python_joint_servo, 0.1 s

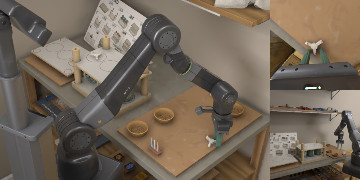R joints 38 52 78 0 50 22, 459 -390 26, 0 0 -100, 87 50 0, 33. Torso joints 498. Base. Camera -771 -671 1142, 72 38 -58, 47 -88 1
arm.servo_j([0.658, 0.914, 1.358, 0.004, 0.869, 0.389])
arm.gripper.move(0.033)
torso.move(0.498)
base.move(0.000, 0.000, 0.000)

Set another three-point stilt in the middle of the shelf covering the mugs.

arm.gripper.move(0.004)
